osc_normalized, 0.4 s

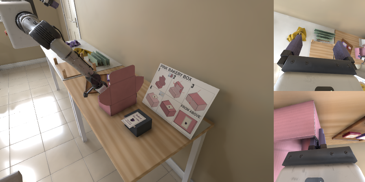R 303 -622 847, 37 3 -93, -8 100 0, 3. L 358 359 1333, 80 -15 -58, -6 -98 18, 94. Base. Camera -70 -1465 1449, 52 67 -53, 79 -61 0

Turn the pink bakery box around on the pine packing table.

[-0.086, -0.102, 0.000, -0.001, -0.001, 0.359, 1.00, 0.000, 0.000, 0.000, 0.000, 0.000, 0.000, -1.00, 0.000, 0.000, 0.000]
